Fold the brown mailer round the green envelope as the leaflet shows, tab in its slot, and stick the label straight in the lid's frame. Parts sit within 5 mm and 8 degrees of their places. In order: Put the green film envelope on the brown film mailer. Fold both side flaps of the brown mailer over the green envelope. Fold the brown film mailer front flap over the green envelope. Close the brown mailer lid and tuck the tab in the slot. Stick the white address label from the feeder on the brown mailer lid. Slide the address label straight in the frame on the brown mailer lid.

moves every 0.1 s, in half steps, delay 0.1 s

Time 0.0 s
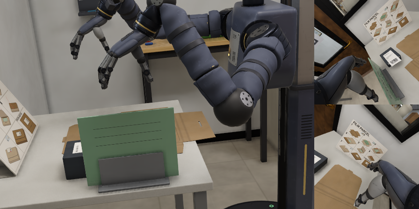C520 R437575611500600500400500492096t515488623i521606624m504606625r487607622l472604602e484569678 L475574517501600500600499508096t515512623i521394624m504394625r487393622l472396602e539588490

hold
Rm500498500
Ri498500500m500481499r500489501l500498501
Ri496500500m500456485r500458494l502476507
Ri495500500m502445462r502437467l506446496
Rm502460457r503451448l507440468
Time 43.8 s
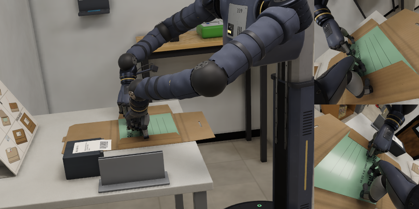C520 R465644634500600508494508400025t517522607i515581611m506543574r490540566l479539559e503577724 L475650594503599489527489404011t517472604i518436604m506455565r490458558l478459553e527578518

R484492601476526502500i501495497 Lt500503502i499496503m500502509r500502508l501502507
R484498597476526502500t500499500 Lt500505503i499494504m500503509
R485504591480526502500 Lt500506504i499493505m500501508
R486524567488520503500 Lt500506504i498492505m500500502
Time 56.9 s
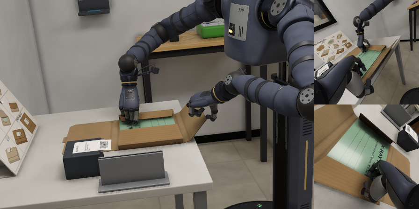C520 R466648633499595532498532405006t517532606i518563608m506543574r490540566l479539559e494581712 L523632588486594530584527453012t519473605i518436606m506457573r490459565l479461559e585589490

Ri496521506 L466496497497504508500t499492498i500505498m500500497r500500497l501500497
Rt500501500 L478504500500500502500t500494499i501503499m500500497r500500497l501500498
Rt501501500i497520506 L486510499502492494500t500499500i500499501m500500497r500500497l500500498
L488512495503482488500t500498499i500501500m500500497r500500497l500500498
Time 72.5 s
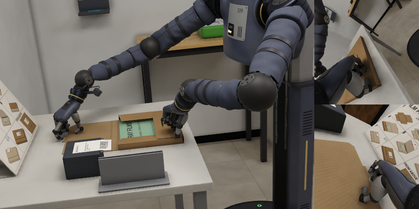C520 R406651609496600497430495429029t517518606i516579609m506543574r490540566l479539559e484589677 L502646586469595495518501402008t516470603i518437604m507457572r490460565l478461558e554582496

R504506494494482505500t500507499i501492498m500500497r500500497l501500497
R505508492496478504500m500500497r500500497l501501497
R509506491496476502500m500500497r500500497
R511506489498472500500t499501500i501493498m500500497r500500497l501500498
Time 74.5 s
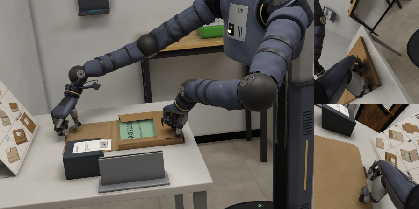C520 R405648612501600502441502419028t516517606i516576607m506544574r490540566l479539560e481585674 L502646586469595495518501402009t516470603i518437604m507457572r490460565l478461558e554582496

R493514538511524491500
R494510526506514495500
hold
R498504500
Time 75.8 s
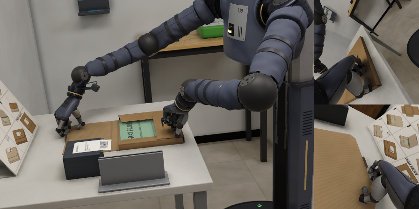C520 R407651618505600506432508427028t516517606i516578607m506544574r490540566l479539560e482586678 L502646586469595495518501402009t516470603i518437604m507457572r490460565l478461558e554582496

R504504498
R502496496
R502486496i500497500
R504472496i501496500
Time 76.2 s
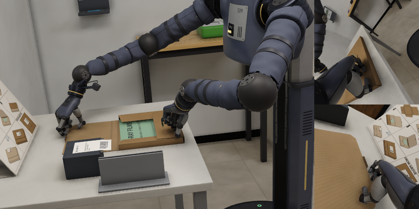C520 R407649618506600506432509427029t516517606i516580608m506544574r490540566l479539560e482585680 L502646586469595495518501402009t516470603i518437604m507457572r490460565l478461558e554582496

R508460497i501495499
R512454497i501494499
R512458497i501493498
R500484496i501492498
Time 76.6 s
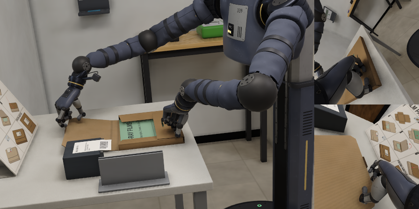C520 R409639618505600506432508427030t516517606i515580609m506544574r490540566l479539560e482582685 L502646586469595495518501402009t516470603i518437604m507457572r490460565l478461558e554582496

R486514495
R478542494i501493498
R478556496i501495498
R490550499i500501500
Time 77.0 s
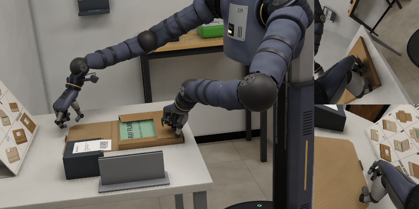C520 R406646618506600506433509427025t516517606i517572606m506544574r490540566l479539560e481584678 L502646586469595495518501402009t516470603i518437604m507457572r490460565l478461558e554582496

R504534500i499504501e504508500
R510516501e503502514
R512498501
R508484501
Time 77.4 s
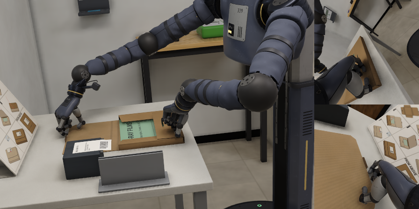C520 R408650618506600506433509427027t516517606i516576607m506544574r490540566l479539560e482585679 L502646586469595495518501402009t516470603i518437604m507457572r490460565l478461558e554582496

R504472500502500498500t500502500i500498500
R504460498504500494500t500503500m500500499l500500499
R506454497505500490500i500497500m499500500
R508448497505500486500
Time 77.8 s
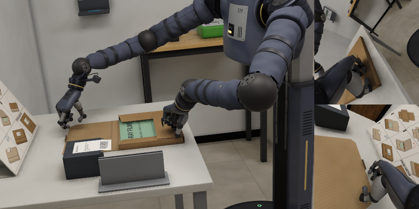C520 R410641618509599509433513427024t516520606i516574607m506544574r490540566l479539559e481581683 L502646586469595495518501402009t516470603i518437604m507457572r490460565l478461558e554582496

R510444497505500482500t501506499i501494499m500500497r500500497l500501498
R516446497506498478500t501503500i501496500m501500500r499500500l500500501
R520450496508498475500i501496500r500500501l500500501
R522454496508500471500t500502501i500497501m500500502
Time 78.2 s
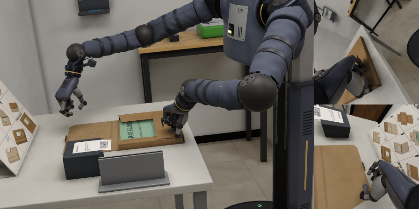C520 R415628618524596513436526427018t517524606i518569607m507543574r490540566l479539559e478575680 L502646586469595495518501402009t516470603i518437604m507457572r490460565l478461558e554582496

R522458496509500469500t500503500i500496501
R524464498509498469500t500503500
R526472498506500470500t501504500i501495500
R524482500504502476500
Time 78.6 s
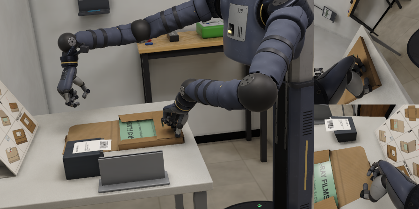C520 R422619617545587518444544429012t517527607i518564608m506543574r490540566l479539560e475570674 L502646586469595495518501402009t516470603i518437604m507457572r490460565l478461558e554582496

R520492500505506482500t500503500i500495500
R516500499509516493500t500503500i500496500
R512504495510524503500t500503500i500495500
R506506495511526509500t500503500i501495500e502500524
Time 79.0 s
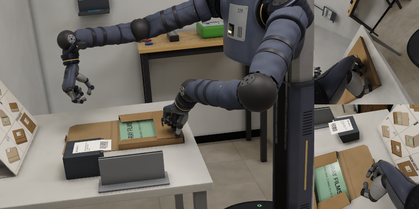C520 R426617617552583518442550436006t517531607i518559608m506543574r490540566l479539560e475570674 L502646586469595496518501402009t516470603i518437604m507457572r490460565l478461558e554582496

R500504494511526511500t500504500i501495500
R498502494507520509500t500504500i501495500
R500504494503512506500t500504500i500495500
R500504494502510504500
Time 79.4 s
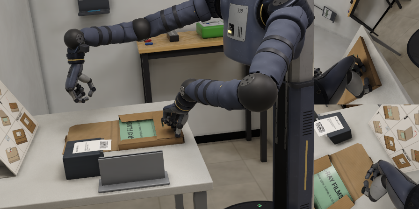C520 R428618616549586515428549450000t517535607i519553608m506543574r490540566l479539560e476570678 L502646586469595495518501402009t516470603i518437604m507457572r490460565l478461558e554582496

R498504494502510504500t500503499i500498499
Rt500503499
R496504498502502500500t500504500
Rt500504500
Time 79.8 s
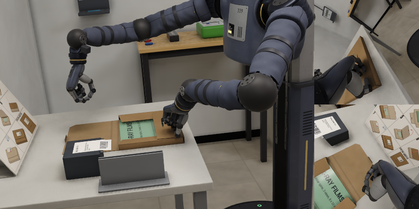C520 R428618615547587513424548455000t517538606i519551608m506543574r490540566l479539560e476570680 L502646586469595495518501402009t516470603i518437604m507457572r490460565l478461558e554582496

R498502498t500500499
Rt501502498i501497498m500500498r500500498l500500498
R492506499500498502500
R474526502495490512500t500496502i499504500
R457548505490482521500t499486501i498517501m500500501r500500501l501500501
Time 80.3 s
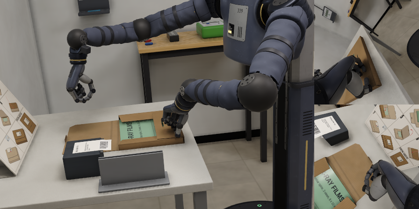C520 R427619615545588514424546454000t518539606i520551607m506544573r490540564l478539558e476571680 L502646586469595495518501402009t516470603i518437604m507457572r490460565l478461558e554582496

R449560506488478525500t498482500i497523500m500500502r500500502
R447562506488478527500t498483500i498519500
R445560506490478529500l500500501
R447560506490478527500t500495500i499504500
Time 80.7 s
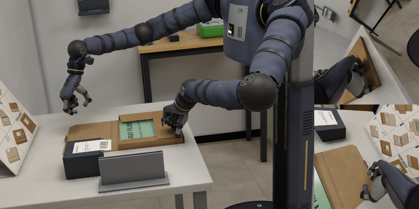C520 R416631616525596512426527438024t516520607i517574608m506543574r490540566l479539559e478577681 L502646586469595495518501402009t516470603i518437604m507457572r490460565l478461558e554582496

R454556504488480525500
R459550505490484521500
R472538502495490514500
R486528499
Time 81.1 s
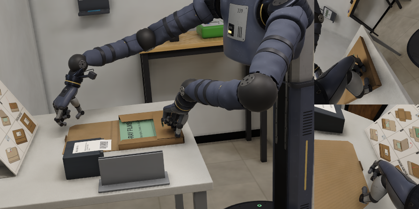C520 R407641618509599507432511428028t516517607i516576608m506543574r490540566l479539560e480581680 L502646586469595495518501402009t516470603i518437604m507457572r490460565l478461558e554582496

R494520500
R494518500
R494518498
R494520498
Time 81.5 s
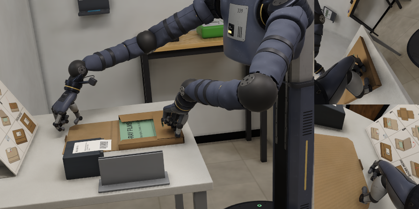C520 R405646618506600507433509427028t516517607i516577608m506543574r490540566l479539560e481583677 L502646586469595495518501402009t516470603i518437604m507457572r490460565l478461558e554582496

R494520500
R496518500
R498518498
R500520498
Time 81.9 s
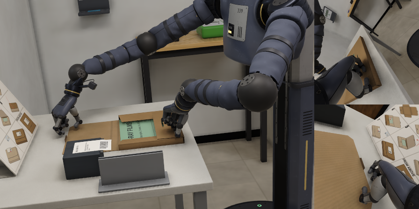C520 R404650618506600507432509427028t516517607i516577608m506543574r490540566l479539560e481584675 L502646586469595495518501402009t516470603i518437604m507457572r490460565l478461558e554582496

R504514500
R510508503e503500518
R514508503e504498522
R512508501
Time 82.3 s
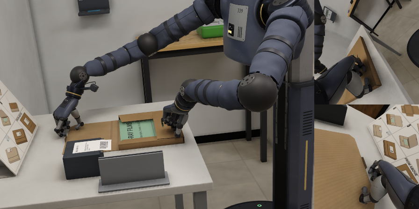C520 R406651618506600507432509427028t516517607i516577607m506543574r490540566l479539560e481585677 L502646586469595495518501402009t516470603i518437604m507457572r490460565l478461558e554582496

R508506501
R506504498500498498500i500498500
R506494498
R506482498t500503500i500499500
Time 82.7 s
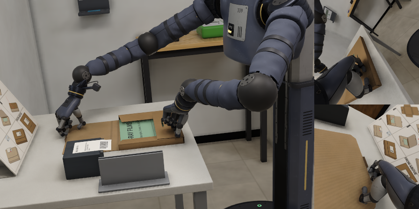C520 R407651618505600506432508427029t516517607i516580608m506543574r490540566l479539560e482585680 L502646586469595495518501402009t516470603i518437604m507457572r490460565l478461558e554582496

R508466497502498498500t500504499i501495499m500500499r500500499l500500499
R510454497504498494500t501509498i502489497m500500497r500500497l500500498
R512448495505498488500t501512497i503483495l501500497
R515450493505498486500t501511497i503482494m500500497r500500497
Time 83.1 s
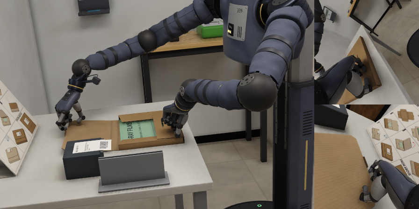C520 R408643618507599508432510427026t516522606i515581609m506544573r490540565l479539559e481582683 L502646586469595495518501402009t516470603i518437604m507457572r490460565l478461558e554582496

R514472495503498488500i502485495m500500497r500500497l501501497
Rt500502500i501489498m500500497r500500497
Rt499488503i499501502m500500504r500500502l500500502
R510510495l500499503
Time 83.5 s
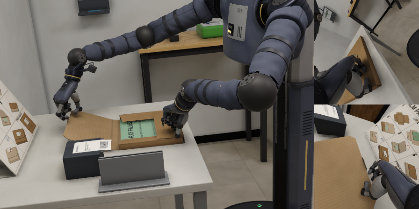C520 R409635618513599509433515428011t517532604i517573606m506544569r490540561l479540555e479578682 L502646586469595495517501402009t516470603i518437604m507457572r490460565l478461558e554582496

R510510495i500501502
Rr500500502l500500502
Ri500497499
Ri500499499r500500502
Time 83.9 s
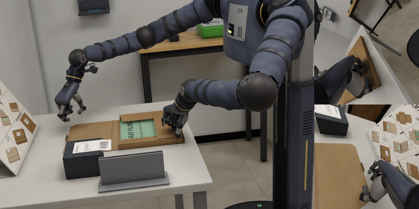C520 R411636618513599509433516427024t516520606i516575609m506544574r490540564l479539558e480579683 L502646586469595495517501402009t516470603i518437604m507457572r490460565l478461558e554582496

R486518501500500502500t500497500i500502499
R467550505497502510500
R463572507497504512500
R476566504
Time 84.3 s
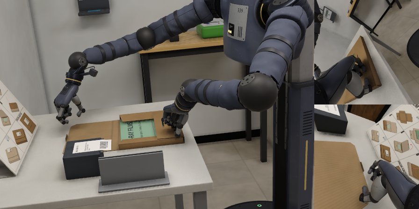C520 R407642619509599508432512427027t516518606i516576607m506544574r491540566l479539559e480582679 L502646586469595495518501402009t516470603i518437604m507457572r490460565l478461558e554582496

R490550501
R500532498
R504518498
R508510501
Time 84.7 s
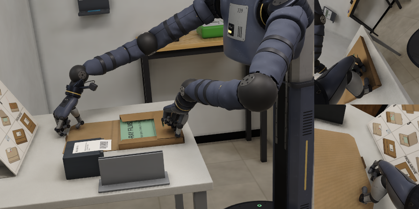C520 R406651619508599508432511428028t516517606i516576607m506544574r491540566l479539559e481584677 L502646586469595495518501402009t516470603i518437604m507457572r490460565l478461558e554582496

R512508503
R510508501
R506506500i500500501
R506502500
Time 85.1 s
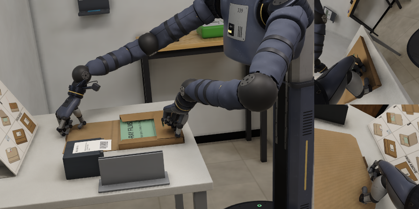C520 R408651619507600507431510428028t516517606i516578607m506544574r491540566l479539559e482585680 L502646586469595495518501402009t516470603i518437604m507457572r490460565l478461558e554582496

R506494498
R504482498500498496500
R504468496501498492500i501495499e491478507
R508456497501498486500i501494499
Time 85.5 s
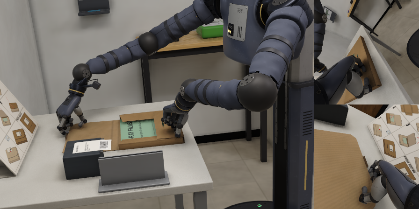C520 R408647620508599508431511428030t516517606i515580609m506544574r491540566l479539559e481583681 L502646586469595495517501402009t516470603i518437604m507457572r490460565l478461558e554582496

R512450497504498480500t500502500i501493499
R516446497506498474500i501494499
R522444496506498472500t500505500
R527444494508498471500
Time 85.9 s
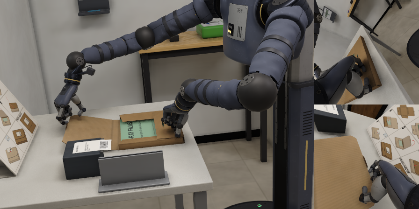C520 R410637620520597509433521428029t516519606i515581609m506544574r491540566l479539559e479578680 L502646586469595495517501402009t516470603i518437604m507457572r490460565l478461558e554582496

R531450492509496469500i502489499
R533456493509494469500i500499500
R535464495508494471500t500499500i500497500r500500499
R535476495508496477500t501503499i501494499m500500497r500500498l500500498
